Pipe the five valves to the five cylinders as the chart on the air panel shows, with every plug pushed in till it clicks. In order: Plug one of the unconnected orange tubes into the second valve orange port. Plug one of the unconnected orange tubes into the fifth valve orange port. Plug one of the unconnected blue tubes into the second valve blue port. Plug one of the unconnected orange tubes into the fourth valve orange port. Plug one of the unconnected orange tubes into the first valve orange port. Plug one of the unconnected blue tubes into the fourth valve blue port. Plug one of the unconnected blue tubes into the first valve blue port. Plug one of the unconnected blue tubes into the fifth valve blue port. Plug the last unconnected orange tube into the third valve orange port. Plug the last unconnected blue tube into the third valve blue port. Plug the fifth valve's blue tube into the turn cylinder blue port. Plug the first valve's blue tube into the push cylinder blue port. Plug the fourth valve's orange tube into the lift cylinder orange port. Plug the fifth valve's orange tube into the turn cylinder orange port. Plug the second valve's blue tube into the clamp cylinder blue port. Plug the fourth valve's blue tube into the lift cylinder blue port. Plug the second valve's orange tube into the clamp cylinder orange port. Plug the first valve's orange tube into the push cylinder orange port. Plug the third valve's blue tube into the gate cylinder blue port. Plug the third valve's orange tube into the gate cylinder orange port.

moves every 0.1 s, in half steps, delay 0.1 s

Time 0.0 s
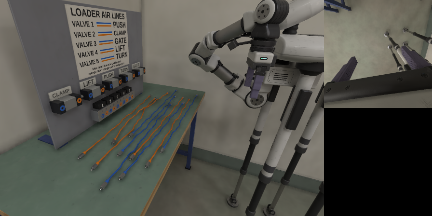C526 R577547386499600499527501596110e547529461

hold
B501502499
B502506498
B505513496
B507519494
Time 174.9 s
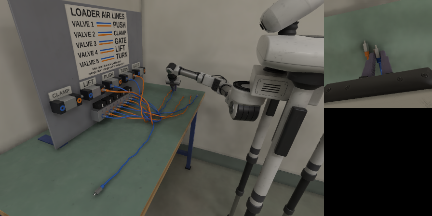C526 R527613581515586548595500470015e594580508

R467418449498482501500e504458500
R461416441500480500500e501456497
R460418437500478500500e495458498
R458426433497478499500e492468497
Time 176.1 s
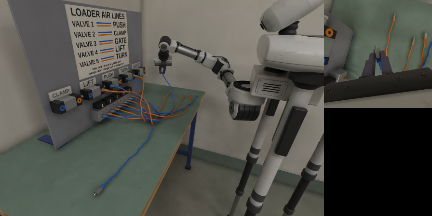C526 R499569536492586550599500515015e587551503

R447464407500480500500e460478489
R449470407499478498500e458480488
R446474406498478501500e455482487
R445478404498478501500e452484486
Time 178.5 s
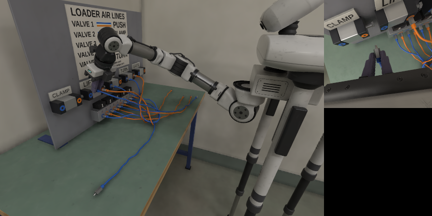C526 R429562412456587523546500589015e518543454

R439528415500482500500
R442536431500488500500
R448538451
R459536470
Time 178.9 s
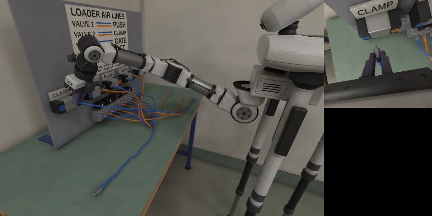C526 R417568398455587519538499592015e510548439

R471532484
R482522495499500503500
R491510500
Re503494501
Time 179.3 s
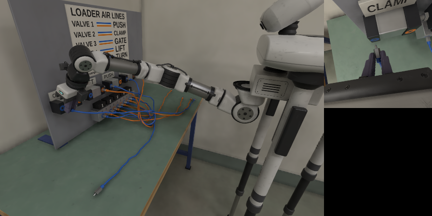C526 R413573396454587519538500593015e509551436

hold
hold
hold
R496502502
R491502504
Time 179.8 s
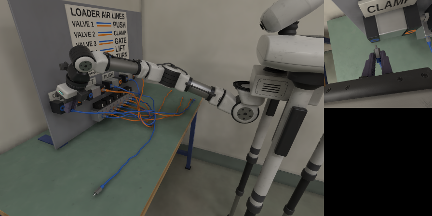C526 R413573396454586519538500593015e509550436

R487502506
R486500504
R488500503
R489500505
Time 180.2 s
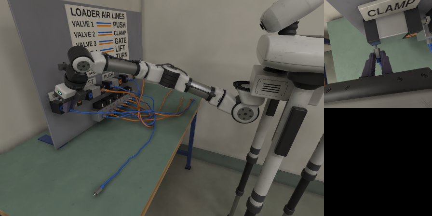C526 R410574397454587519538500593015e508550434

R487500506
R485502506
R483502507
R482504508
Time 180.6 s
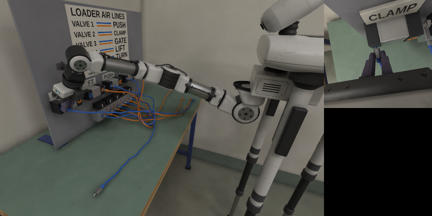C526 R409573398454587519538500593015e508551431

R483504507
hold
hold
R496502502
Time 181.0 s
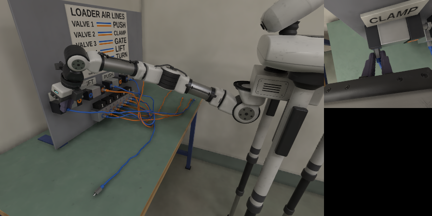C526 R408573398455587519538500593015e508551431

R502502499
R504502498
hold
hold
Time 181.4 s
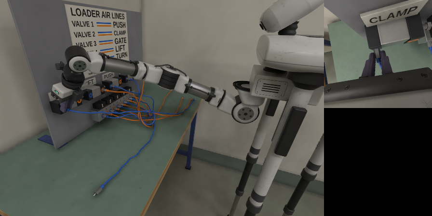C526 R408574398453586519538500593015e508551433

R503502501499502498515
R503502501499502498508
hold
hold
R502496499
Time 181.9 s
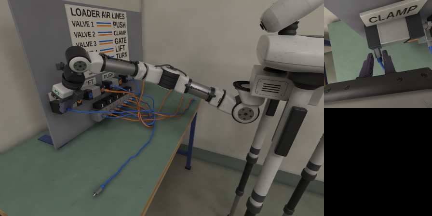C526 R408574398453586519538500592023e508551432

R503486497
R507472495
R518460490
R531454482500498500500
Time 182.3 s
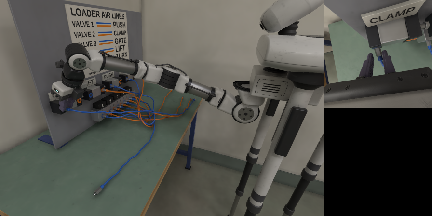C526 R409570397454587519539500592023e508549431

R546456469500490500500e514470518
R556464458500480500500e516474532
R563478449499470498500e514486538
R564488442499464498500e511496536
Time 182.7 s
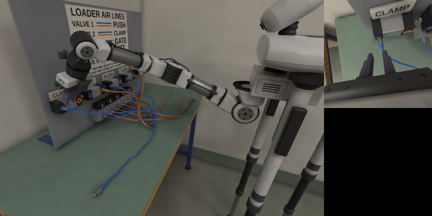C526 R419561390452586514529500596023e511544437

R562494436499462498500e507500527
R558496432499462498500e503502516
R553498427500462500500e498504505
R550502424500462500500e497506499
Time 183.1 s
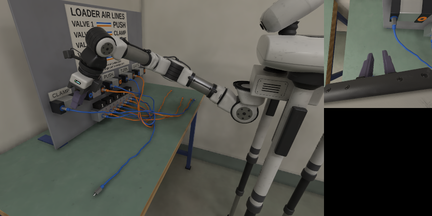C526 R432560376450587501502500600023e512544441

R546512426499462498500
R543524427499462498500
R538546436499462498500
R532562447499460498500
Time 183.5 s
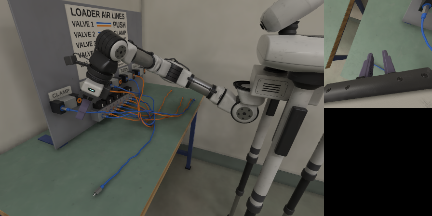C526 R441563360452587487474500597023e510548440

R526572460500460500500e492546521
R523578468498462501500e492550521
R520582472499462498500e492558521
R518584475499462498500e492560517
